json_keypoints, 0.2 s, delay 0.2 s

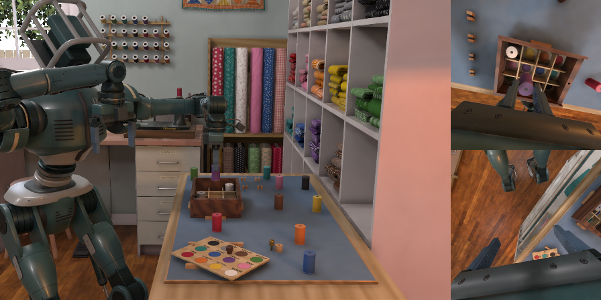R 350 -39 267, 0 0 -100, 0 100 0, 110. L 396 339 145, 0 0 -100, 67 -74 0, 29. Base. Camera 1464 -849 560, -64 74 -22, 75 66 1
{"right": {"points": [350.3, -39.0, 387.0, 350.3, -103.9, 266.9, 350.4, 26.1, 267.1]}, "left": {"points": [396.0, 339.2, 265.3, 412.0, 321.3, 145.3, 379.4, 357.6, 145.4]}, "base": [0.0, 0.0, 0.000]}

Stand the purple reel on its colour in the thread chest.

{"right": {"points": [350.5, -39.0, 387.1, 350.5, -103.9, 267.0, 350.6, 26.1, 267.1]}, "left": {"points": [396.5, 339.6, 243.5, 403.1, 332.3, 123.5, 389.4, 347.4, 123.6]}, "base": [0.2, -0.1, 0.000]}
